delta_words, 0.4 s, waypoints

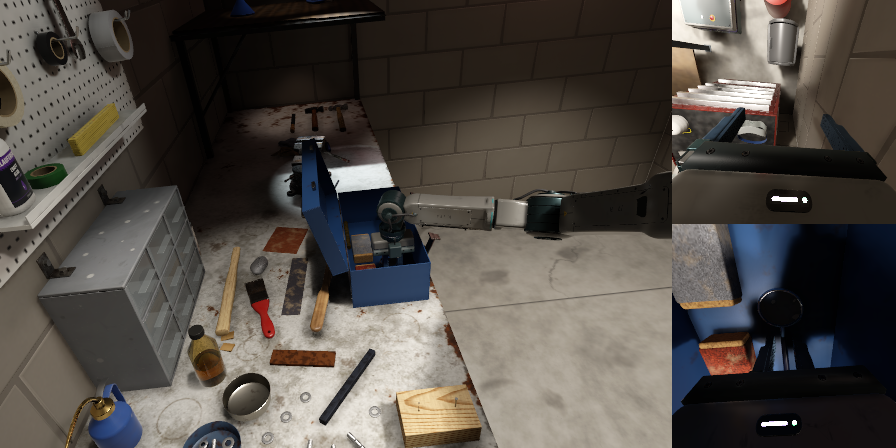R 98 771 913, 0 100 0, 100 0 8, 24. L 153 312 -512, 0 100 0, 7 0 -100, 110. Camera 787, -4 55 83, 100 8 0

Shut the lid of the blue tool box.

R left 9 up 115 away 8 tipaway 1 ccw 6 tipleft 2 open 6 L right 0
